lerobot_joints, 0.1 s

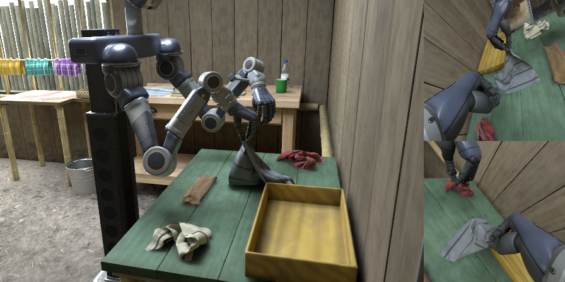R joints 29 40 -43 115 31 -101 13, 476 -117 204, 3 3 -100, 93 38 3, 0, tips 13 38 125, 18 52 126, 4 51 125, -13 46 122, -28 49 109. L joints 2 43 -5 97 40 -110 -34, 495 80 212, 1 -5 -100, -48 88 -4, 0, tips 14 -43 124, 22 -52 126, 4 -50 125, -13 -51 122, -27 -52 109. Torso joints 570. Base. Camera 684 -1299 580, -26 92 -30, 96 26 -2
{"right_j1.pos": 28.6, "right_j2.pos": 40.5, "right_j3.pos": -42.7, "right_j4.pos": 114.7, "right_j5.pos": 30.8, "right_j6.pos": -100.7, "right_j7.pos": 12.8, "right_grip.pos": 0, "right_thumb_x.pos": 13.5, "right_thumb_y.pos": 38.3, "right_thumb_z.pos": 125.3, "right_index_x.pos": 18.1, "right_index_y.pos": 51.9, "right_index_z.pos": 125.9, "right_middle_x.pos": 4.0, "right_middle_y.pos": 50.6, "right_middle_z.pos": 125.4, "right_ring_x.pos": -12.7, "right_ring_y.pos": 46.4, "right_ring_z.pos": 122.0, "right_little_x.pos": -27.8, "right_little_y.pos": 49.2, "right_little_z.pos": 109.0, "left_j1.pos": 2.0, "left_j2.pos": 42.5, "left_j3.pos": -5.5, "left_j4.pos": 96.5, "left_j5.pos": 39.9, "left_j6.pos": -110.3, "left_j7.pos": -34.3, "left_grip.pos": 0, "left_thumb_x.pos": 14.3, "left_thumb_y.pos": -43.1, "left_thumb_z.pos": 123.7, "left_index_x.pos": 21.8, "left_index_y.pos": -52.0, "left_index_z.pos": 125.8, "left_middle_x.pos": 3.8, "left_middle_y.pos": -49.7, "left_middle_z.pos": 124.8, "left_ring_x.pos": -12.8, "left_ring_y.pos": -51.1, "left_ring_z.pos": 121.9, "left_little_x.pos": -27.2, "left_little_y.pos": -52.4, "left_little_z.pos": 109.4, "t1.pos": 570.3, "forward.pos": 0.0, "left.pos": 0.0, "turn_left.pos": 0.0}

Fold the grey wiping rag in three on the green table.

{"right_j1.pos": 27.6, "right_j2.pos": 46.1, "right_j3.pos": -40.2, "right_j4.pos": 112.9, "right_j5.pos": 36.3, "right_j6.pos": -103.0, "right_j7.pos": 13.7, "right_grip.pos": 0, "right_thumb_x.pos": 17.5, "right_thumb_y.pos": 66.3, "right_thumb_z.pos": 113.7, "right_index_x.pos": 19.6, "right_index_y.pos": 35.1, "right_index_z.pos": 119.5, "right_middle_x.pos": 4.6, "right_middle_y.pos": 43.8, "right_middle_z.pos": 121.8, "right_ring_x.pos": -12.7, "right_ring_y.pos": 46.4, "right_ring_z.pos": 122.1, "right_little_x.pos": -27.8, "right_little_y.pos": 49.2, "right_little_z.pos": 109.0, "left_j1.pos": 0.7, "left_j2.pos": 44.7, "left_j3.pos": -5.1, "left_j4.pos": 99.3, "left_j5.pos": 36.3, "left_j6.pos": -111.5, "left_j7.pos": -25.6, "left_grip.pos": 0, "left_thumb_x.pos": 14.4, "left_thumb_y.pos": -45.7, "left_thumb_z.pos": 122.8, "left_index_x.pos": 20.9, "left_index_y.pos": -49.8, "left_index_z.pos": 125.1, "left_middle_x.pos": 3.8, "left_middle_y.pos": -49.6, "left_middle_z.pos": 124.7, "left_ring_x.pos": -12.8, "left_ring_y.pos": -51.2, "left_ring_z.pos": 121.9, "left_little_x.pos": -27.1, "left_little_y.pos": -52.5, "left_little_z.pos": 109.4, "t1.pos": 569.9, "forward.pos": -0.1, "left.pos": -0.2, "turn_left.pos": 0.0}
